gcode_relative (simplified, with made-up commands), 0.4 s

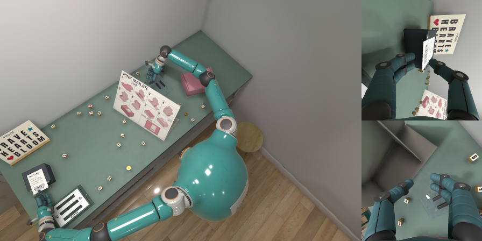R 661 -271 948, 13 46 -88, 73 -65 -24, 34, tips 0 -26 146, 12 25 146, -12 25 147. L 629 623 883, 86 -33 -38, 35 -15 92, 28, tips 0 23 146, 12 -22 147, -12 -22 147. Base. Camera 117 335 2133, 16 -39 -91, -78 -61 12

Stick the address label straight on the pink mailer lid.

T1 G91 G1 X0.0 Y0.0 Z0.0 A0.0 B0.0 C0.0 S34.3
T2 G91 G1 X21.6 Y-7.4 Z-1.6 A0.0 B0.0 C0.0 S28.3
